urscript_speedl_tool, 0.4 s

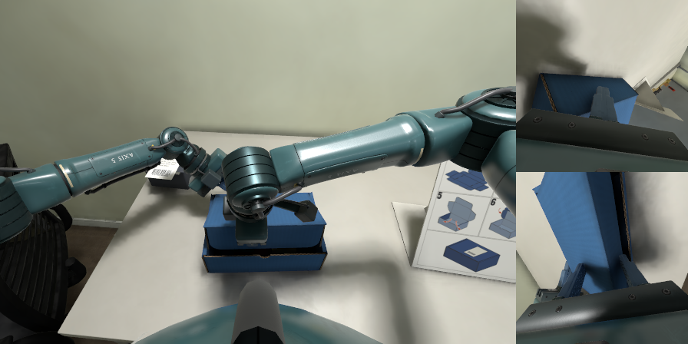R -11 403 267, -1 95 31, 2 31 -95, 62. L -46 467 401, 71 70 -11, 69 -65 33, 0. Base. Head 0 44. Camera 532, 0 70 72, 100 0 0

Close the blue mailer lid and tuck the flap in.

speedl(in_tool([0.001, 0.044, 0.024, -0.03, 0.00, -0.01]), a=5) # right
rq_move(111) # right
speedl(in_tool([0.000, 0.000, 0.000, 0.00, 0.00, 0.00]), a=5) # left
rq_move(254) # left
set_base([0.000, 0.000, 0.000])
set_head([0.00, 0.00])
